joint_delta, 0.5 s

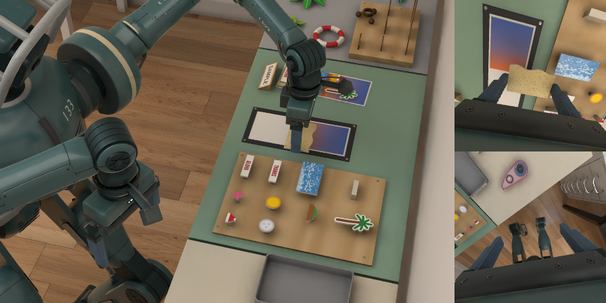R joints 138 24 -105 88 -47 98 -119, 407 -87 259, 0 0 -100, 0 -100 0, 110. L joints -24 115 19 102 -69 79 -139, 407 427 58, 0 0 -100, 37 -93 0, 82. Torso joints 252. Base. Camera 972 -547 1234, -41 53 -74, 80 60 -2

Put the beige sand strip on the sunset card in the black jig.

R500500499500500499500500 L746232412614318724545497 B500500500
